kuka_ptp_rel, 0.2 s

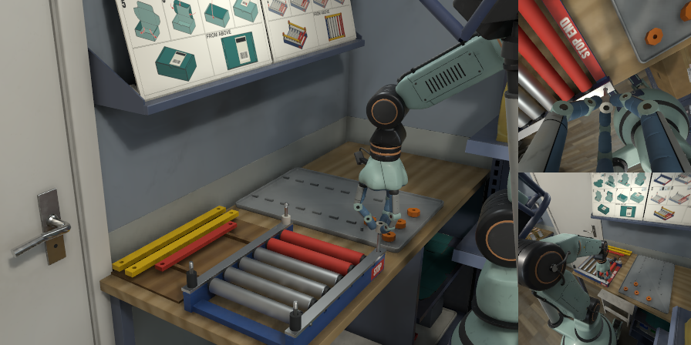R joints -1 -26 140 -2 55 163, 210 -2 967, 1 -2 -100, -95 -33 0, 15, tips 0 -13 146, 15 8 146, -13 8 146. Torso joints 166. Base. Camera -49 1118 1527, 40 -84 -37, -90 -43 -1

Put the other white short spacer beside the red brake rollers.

PTP_REL {A1 0.01, A2 0.97, A3 1.13, A4 -0.04, A5 -2.09, A6 0.06}
GRIP(0.0)
